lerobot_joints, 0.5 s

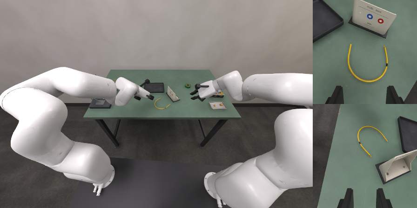R joints 31 1 -35 122 51 59 -135, 557 -231 183, 18 65 -74, 94 11 33, 30. L joints 3 3 19 129 66 23 -73, 568 105 141, 40 -55 -73, -65 -73 19, 55. Camera -23 6 705, 67 5 -74, 7 -100 0
{"right_j1.pos": 30.8, "right_j2.pos": 0.9, "right_j3.pos": -35.0, "right_j4.pos": 121.9, "right_j5.pos": 50.8, "right_j6.pos": 59.5, "right_j7.pos": -135.4, "right_grip.pos": 34, "left_j1.pos": 2.8, "left_j2.pos": 3.2, "left_j3.pos": 18.6, "left_j4.pos": 129.5, "left_j5.pos": 65.7, "left_j6.pos": 22.6, "left_j7.pos": -73.1, "left_grip.pos": 62}

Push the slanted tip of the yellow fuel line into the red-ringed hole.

{"right_j1.pos": 20.2, "right_j2.pos": 31.6, "right_j3.pos": -30.0, "right_j4.pos": 88.0, "right_j5.pos": 62.8, "right_j6.pos": 76.2, "right_j7.pos": -153.9, "right_grip.pos": 34, "left_j1.pos": 14.3, "left_j2.pos": 15.3, "left_j3.pos": 24.5, "left_j4.pos": 119.0, "left_j5.pos": 64.2, "left_j6.pos": 1.5, "left_j7.pos": -71.3, "left_grip.pos": 62}
